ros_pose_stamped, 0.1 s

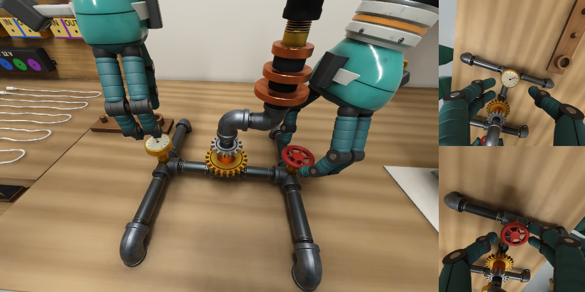R 327 -192 85, 1 20 -98, -100 0 -1, 51, tips 0 -33 146, 12 34 147, -12 35 147. L 411 18 138, 1 0 -100, 99 -12 1, 54, tips 0 36 145, 12 -35 147, -12 -35 147. Base. Head -16 44. Camera 187 -23 269, 69 -20 -69, -28 -96 0
right_pose: {position: {x: 0.3269, y: -0.1920, z: 0.0854}, orientation: {x: -0.703, y: 0.704, z: 0.067, w: 0.074}}
right_gripper: {position: 0.0508}
right_thumb: {thumb_x: 0.0000, thumb_y: -0.0332, thumb_z: 0.1457}
right_index: {index_x: 0.0115, index_y: 0.0343, index_z: 0.1465}
right_middle: {middle_x: -0.0115, middle_y: 0.0350, middle_z: 0.1467}
left_pose: {position: {x: 0.4111, y: 0.0175, z: 0.1378}, orientation: {x: 0.749, y: 0.662, z: 0.005, w: 0.004}}
left_gripper: {position: 0.0540}
left_thumb: {thumb_x: 0.0000, thumb_y: 0.0363, thumb_z: 0.1451}
left_index: {index_x: 0.0115, index_y: -0.0347, index_z: 0.1469}
left_middle: {middle_x: -0.0115, middle_y: -0.0349, middle_z: 0.1465}
base: {forward: 0.0000, left: 0.0000, turn_left: 0.000}
head: {pan: -0.280, tilt: 0.766}

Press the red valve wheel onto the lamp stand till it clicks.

right_pose: {position: {x: 0.3276, y: -0.1920, z: 0.0849}, orientation: {x: -0.703, y: 0.704, z: 0.067, w: 0.074}}
right_gripper: {position: 0.0454}
right_thumb: {thumb_x: 0.0000, thumb_y: -0.0280, thumb_z: 0.1456}
right_index: {index_x: 0.0115, index_y: 0.0337, index_z: 0.1470}
right_middle: {middle_x: -0.0115, middle_y: 0.0334, middle_z: 0.1466}
left_pose: {position: {x: 0.4113, y: 0.0176, z: 0.1375}, orientation: {x: 0.749, y: 0.662, z: 0.005, w: 0.004}}
left_gripper: {position: 0.0543}
left_thumb: {thumb_x: 0.0000, thumb_y: 0.0366, thumb_z: 0.1452}
left_index: {index_x: 0.0115, index_y: -0.0359, index_z: 0.1470}
left_middle: {middle_x: -0.0115, middle_y: -0.0353, middle_z: 0.1465}
head: {pan: -0.279, tilt: 0.766}
